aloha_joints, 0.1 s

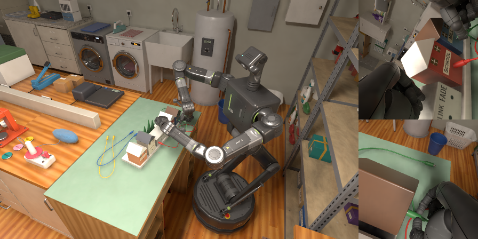R joints 102 43 -121 129 -93 96 52, 308 -264 900, 36 -12 -92, -75 -63 -21, 0, tips 18 35 106, 19 56 108, 7 45 63, -10 43 56, -22 42 51. L joints 72 6 -77 73 103 -42 -64, 478 -195 956, 23 -43 -87, 30 89 -36, 0, tips 21 -44 80, 17 -49 125, 6 -44 74, -10 -41 67, -22 -39 60. Torso joints 308. Base. Camera 736 817 1865, -28 -73 -63, -94 34 2
[1.249, 0.111, -1.335, 1.274, 1.806, -0.729, -1.115, 0.00, 0.021, -0.044, 0.080, 0.017, -0.049, 0.125, 0.006, -0.044, 0.074, -0.010, -0.041, 0.067, -0.022, -0.039, 0.060, 1.779, 0.759, -2.120, 2.248, -1.620, 1.672, 0.907, 0.00, 0.018, 0.035, 0.106, 0.019, 0.056, 0.108, 0.007, 0.045, 0.063, -0.010, 0.043, 0.056, -0.022, 0.042, 0.051, 0.308, 0.000, 0.000, 0.000]

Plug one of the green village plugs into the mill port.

[1.241, 0.108, -1.346, 1.263, 1.802, -0.737, -1.121, 0.00, 0.022, -0.044, 0.080, 0.019, -0.041, 0.122, 0.006, -0.044, 0.074, -0.010, -0.040, 0.067, -0.022, -0.039, 0.060, 1.781, 0.762, -2.121, 2.242, -1.623, 1.674, 0.900, 0.00, 0.023, 0.056, 0.093, 0.024, 0.037, 0.093, 0.007, 0.045, 0.062, -0.010, 0.043, 0.055, -0.022, 0.042, 0.050, 0.308, 0.000, 0.000, 0.000]
